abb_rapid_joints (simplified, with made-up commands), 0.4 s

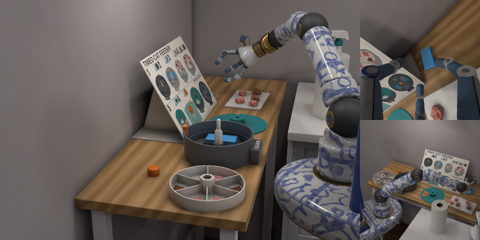R joints 38 48 -3 65 65 58 67, 702 -284 122, 75 35 -56, -37 -48 -80, 70, tips 0 -43 147, 37 21 146, -37 22 146. Torso joints 511. Base. Camera -459 1245 641, 63 -69 -36, -74 -67 -2
MoveAbsJ [37.9,47.8,-2.6,65.0,65.0,57.5,66.9], v10, fine, tool0;
g_MoveTo 70.3;
Set_thumb [0.0,-43.2,146.5];
Set_index [37.2,21.5,146.3];
Set_middle [-37.5,21.8,146.5];
Set_torso [511.4];
Set_base [0.0,0.0,0.0];

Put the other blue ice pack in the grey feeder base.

MoveAbsJ [35.9,58.9,-1.7,53.2,69.0,55.3,81.9], v200, fine, tool0;
g_MoveTo 70.4;
Set_thumb [0.0,-43.8,146.6];
Set_index [37.3,21.8,146.4];
Set_middle [-37.7,22.0,146.5];
